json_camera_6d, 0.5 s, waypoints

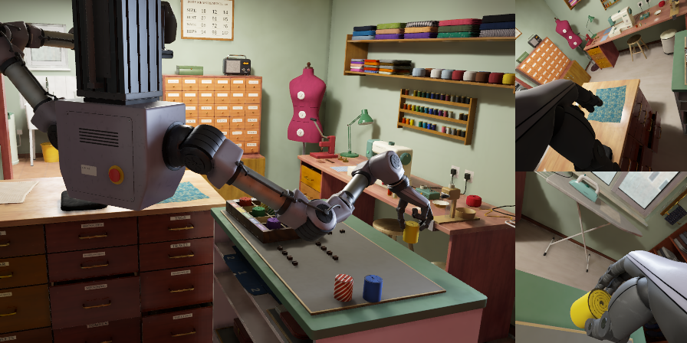R 480 167 1495, -3 97 24, 100 2 4, 38, tips 15 20 124, 23 73 125, 5 72 125, -11 40 61, -27 37 56. L -551 -286 1777, -3 97 24, -42 20 -88, 96, tips 15 12 123, 26 -105 124, 5 -106 125, -16 -106 122, -40 -102 103. Base. Camera 1545, 3 -97 -24
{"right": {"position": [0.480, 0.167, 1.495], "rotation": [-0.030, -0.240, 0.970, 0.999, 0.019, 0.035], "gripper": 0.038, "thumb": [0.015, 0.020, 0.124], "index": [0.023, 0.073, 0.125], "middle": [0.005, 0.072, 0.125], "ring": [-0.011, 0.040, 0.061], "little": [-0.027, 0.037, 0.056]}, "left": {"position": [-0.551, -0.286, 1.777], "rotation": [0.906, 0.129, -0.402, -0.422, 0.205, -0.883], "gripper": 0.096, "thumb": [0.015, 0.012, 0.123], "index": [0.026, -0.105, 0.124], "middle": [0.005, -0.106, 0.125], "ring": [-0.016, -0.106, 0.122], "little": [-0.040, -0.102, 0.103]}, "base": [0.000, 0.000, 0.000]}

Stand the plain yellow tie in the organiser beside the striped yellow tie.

{"right": {"position": [0.378, 0.144, 1.565], "rotation": [-0.389, -0.229, 0.892, 0.920, -0.060, 0.386], "gripper": 0.023, "thumb": [0.016, 0.033, 0.122], "index": [0.022, 0.066, 0.124], "middle": [0.005, 0.066, 0.123], "ring": [-0.011, 0.041, 0.057], "little": [-0.027, 0.038, 0.053]}, "left": {"position": [-0.551, -0.286, 1.777], "rotation": [0.906, 0.129, -0.402, -0.421, 0.205, -0.883], "gripper": 0.096, "thumb": [0.015, 0.012, 0.123], "index": [0.026, -0.105, 0.124], "middle": [0.005, -0.106, 0.125], "ring": [-0.016, -0.106, 0.122], "little": [-0.040, -0.102, 0.103]}, "base": [0.000, 0.000, 0.000]}
